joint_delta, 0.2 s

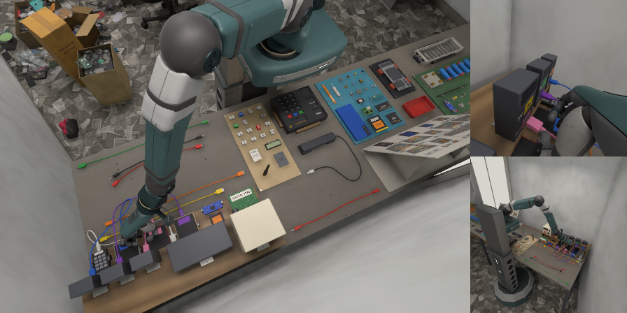R joints 63 65 91 -23 39, 391 -572 911, 46 -6 -89, -5 -100 4, 11, tips 18 29 107, 18 65 108, 6 44 72. Torso joints 801. Base. Camera 520 -355 1690, -33 18 -93, 40 92 3

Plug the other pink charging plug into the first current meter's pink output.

R500500500501500499t500500500i500500500m500500502
